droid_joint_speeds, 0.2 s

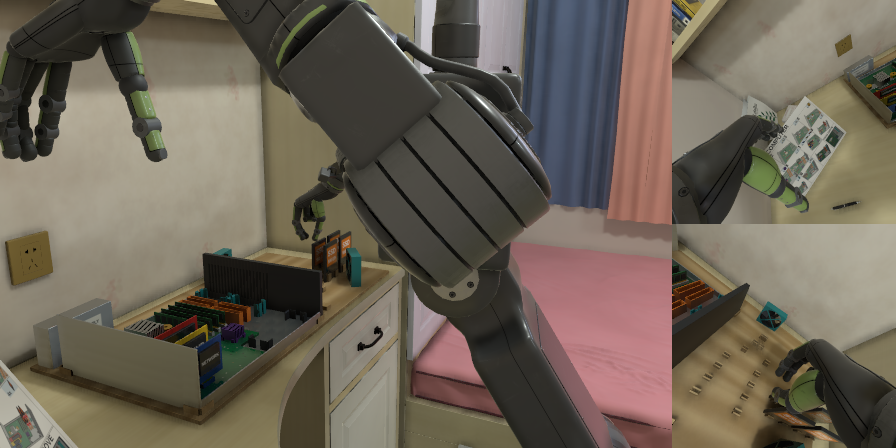R joints 93 96 -115 112 54 -38 46, 398 -474 146, 1 1 -100, 98 -19 1, 15, tips 15 32 124, 23 62 125, 6 62 125, -10 40 66, -21 39 60. L joints 89 104 -40 120 104 -96 21, 283 428 474, 0 -2 -100, -100 0 0, 96, tips 15 12 123, 21 -106 124, 4 -106 125, -13 -107 122, -28 -104 102. Torso joints 457. Base. Camera -54 852 531, 27 -93 -25, -96 -28 -1

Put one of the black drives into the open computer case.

[0.14, 0.08, -0.11, -0.69, 0.91, 0.32, -1.16, 0.85, 0.000, 0.000, 0.000, 0.000, 0.000, 0.000, 0.000, 0.000, 0.000, 0.000, 0.000, 0.000, 0.000, 0.000, 0.000, 0.00, 0.01, -0.02, 0.01, 0.00, 0.02, -0.01, 0.00, 0.000, 0.000, 0.000, 0.000, 0.000, 0.000, 0.000, 0.000, 0.000, 0.000, 0.000, 0.000, 0.000, 0.000, 0.000, 0.004, 0.000, 0.000, 0.00]
